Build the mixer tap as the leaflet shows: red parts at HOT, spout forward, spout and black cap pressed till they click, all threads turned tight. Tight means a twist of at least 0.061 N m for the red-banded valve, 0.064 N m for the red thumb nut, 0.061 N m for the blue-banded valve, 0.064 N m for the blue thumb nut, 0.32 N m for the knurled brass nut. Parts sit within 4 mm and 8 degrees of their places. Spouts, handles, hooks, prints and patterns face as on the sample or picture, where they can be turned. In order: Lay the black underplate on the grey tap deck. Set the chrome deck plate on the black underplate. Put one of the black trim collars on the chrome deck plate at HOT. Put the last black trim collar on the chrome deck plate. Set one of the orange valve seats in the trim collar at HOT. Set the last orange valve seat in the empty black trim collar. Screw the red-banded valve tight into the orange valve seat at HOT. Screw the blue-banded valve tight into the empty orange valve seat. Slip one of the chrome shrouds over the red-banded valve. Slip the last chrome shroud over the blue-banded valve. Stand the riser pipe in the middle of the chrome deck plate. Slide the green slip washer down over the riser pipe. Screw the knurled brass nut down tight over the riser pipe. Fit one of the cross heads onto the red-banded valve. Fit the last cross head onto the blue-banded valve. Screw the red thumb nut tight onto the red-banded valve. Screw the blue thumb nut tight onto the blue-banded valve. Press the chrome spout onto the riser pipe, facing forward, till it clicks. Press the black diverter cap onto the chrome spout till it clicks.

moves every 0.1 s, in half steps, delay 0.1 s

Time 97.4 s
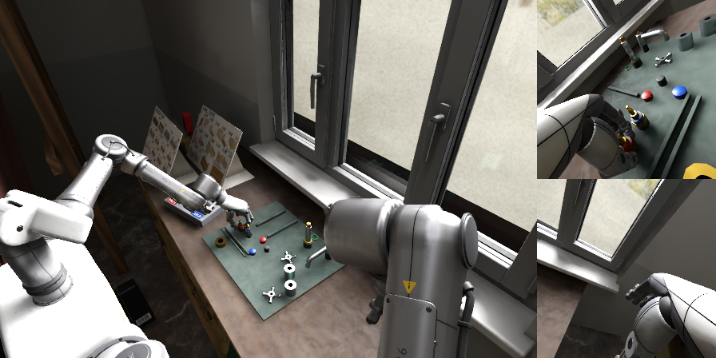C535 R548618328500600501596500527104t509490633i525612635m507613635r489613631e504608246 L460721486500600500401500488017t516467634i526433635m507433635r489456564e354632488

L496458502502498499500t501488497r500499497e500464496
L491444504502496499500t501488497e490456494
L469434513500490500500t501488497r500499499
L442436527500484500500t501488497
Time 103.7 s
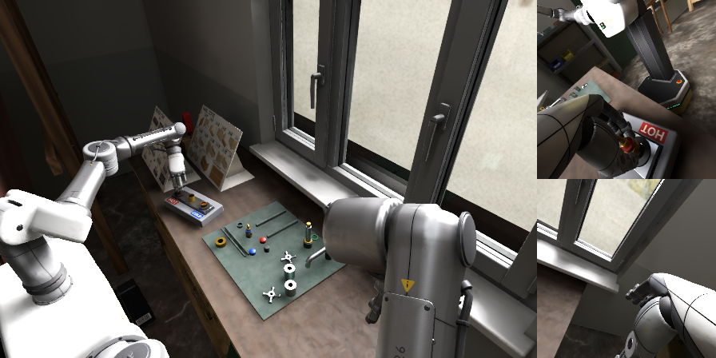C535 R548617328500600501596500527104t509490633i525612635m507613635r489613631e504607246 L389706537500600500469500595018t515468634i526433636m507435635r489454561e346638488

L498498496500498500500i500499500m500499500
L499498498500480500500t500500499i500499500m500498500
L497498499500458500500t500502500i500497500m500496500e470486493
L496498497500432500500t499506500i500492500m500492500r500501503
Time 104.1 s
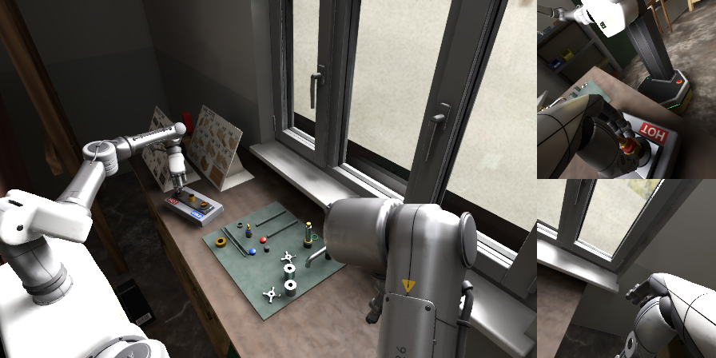C535 R548618328500600501596500527104t509490633i525612635m507613635r489613631e504608246 L389706537500600500455500589023t515471634i526431636m507432635r489454561e343636488

L496498497500412500500t499508500m500492501r500501506
L496496497499402498500t499505500r500501506
L496496497501400497500t500501500r500501506e405458462
L498498496502400499500t500498500m500499500r500501505
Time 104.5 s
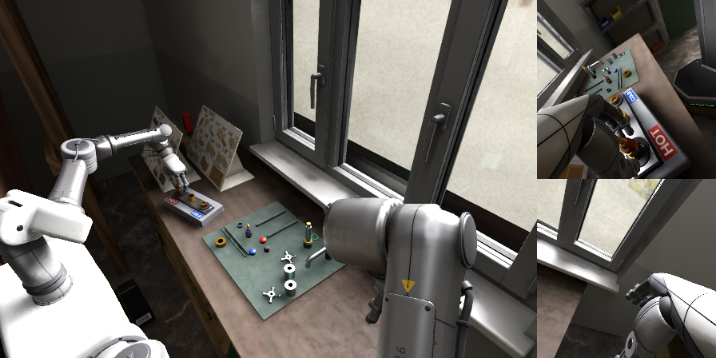C535 R547617328500600501596500527104t509490633i525612635m507613635r489613631e504608246 L389707537499600500408499540037t514477634i526424636m507424635r489455567e323629481

L499496498502402499500
L499496498501414497500
L499496498503426496500e463464471
L499498498504432498500
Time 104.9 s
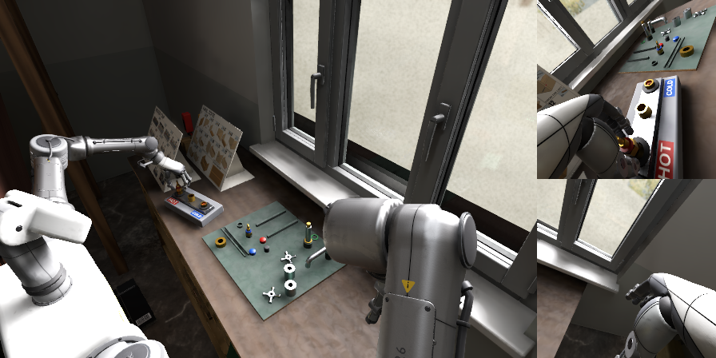C535 R547618328500600501596500527104t509490633i525612635m507613635r489613631e504608246 L388706537499600499402498482035t514475634i526424636m507424635r489456571e311621474

L501498497504438498500
L500498496501442497500
L502498495501442497500
L503498496502436499500
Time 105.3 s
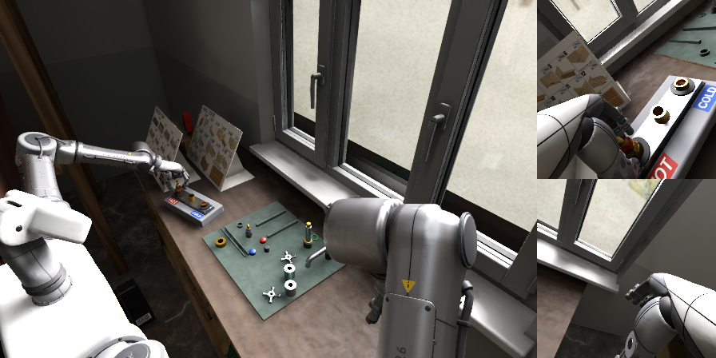C535 R548618328500600501596500527104t509490633i525612635m507613635r489613631e504608247 L388706537499600499420499439035t514475634i526424636m507424635r489456571e306619471

L501498497502426499500e497520504
L502498499504418498500
L500498500502408499500
L500496500502402499500
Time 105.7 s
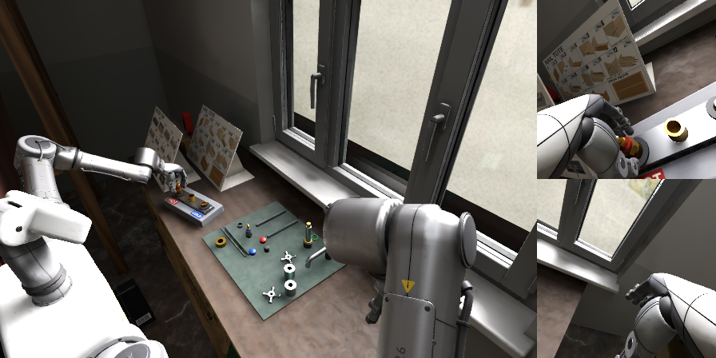C535 R547617328500600501596500527104t509490633i525612635m507613635r489613631e504608247 L389706537500600500475500403035t514475634i526424636m507424635r489456571e308623473

L502498499500400500500
L502498499500402500500
L501498497499402503500e583518541
L499498498499400503500
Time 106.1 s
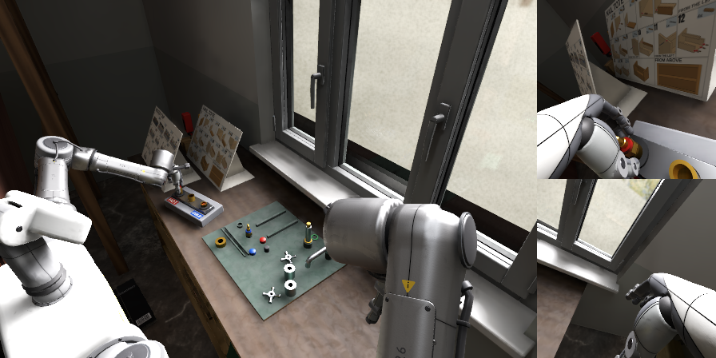C535 R548618328500600501596500527104t509490633i525612635m507613635r489613631e504608246 L389706537502600500539500408035t514475634i526424636m507424635r489456571e321627481

L499498498499400503500e593514534
L501500497499414503500
L503496496499450503500
hold
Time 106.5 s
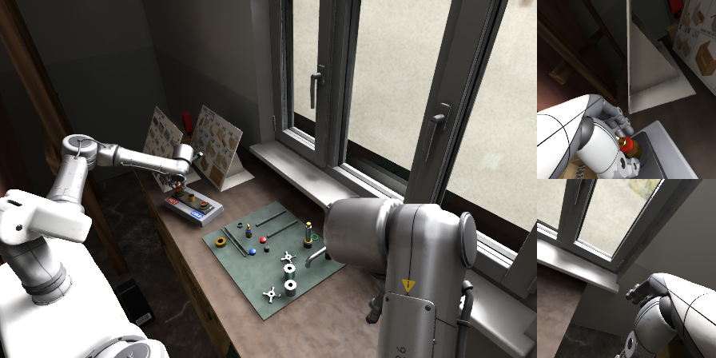C535 R548618328500600501596500527104t509490633i525612635m507613635r489613631e504607246 L389706537501600501588500453035t514475634i526424636m507424635r489456571e335630486

hold
L497498499
Lt500498500i500503500m500503500
L496500502t501496500i500506500m500505500
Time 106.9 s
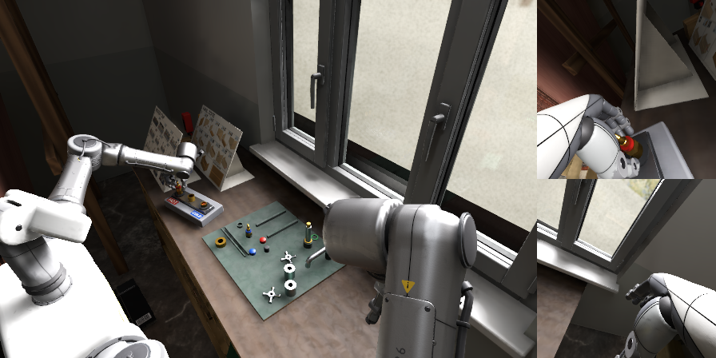C535 R547617328500600501596500527104t509490633i525612635m507613635r489613631e504607246 L389706537500600501589500454035t514475634i526424636m507424635r489456571e336630486

L496500500500502500500m500505500
L496498500500506500500t501497501i500506500m500505500
L497498499500510500500t500497501i500506500m500505500
L497498499500516500500t501496500i500506500m500505500
